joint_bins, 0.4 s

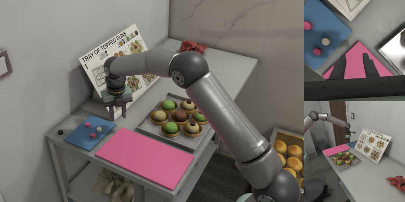R joints 2 45 -7 73 5 61 22, 671 -66 88, 2 -1 -100, -52 -86 0, 35. Torso joints 471. Base. Camera -30 603 863, 50 -63 -59, -78 -62 0

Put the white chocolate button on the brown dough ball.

119 169 130 60 129 160 144 80 128 128 128 128
